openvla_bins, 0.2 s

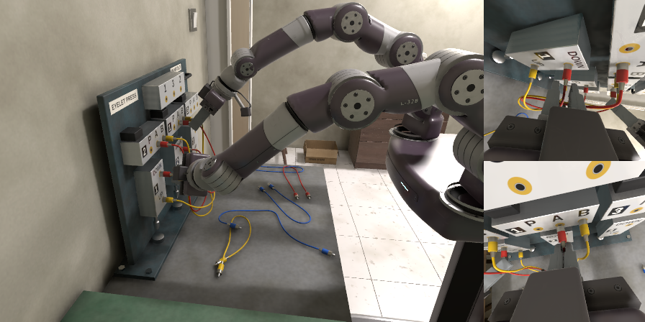R -134 -107 943, -63 66 41, 15 -41 90, 5. L -159 36 825, -54 4 84, 7 -99 9, 19. Base. Camera 592, 0 -91 -42

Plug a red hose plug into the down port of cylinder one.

124 128 129 128 128 128 0 128 128 128 128 128 128 52 128 128 128
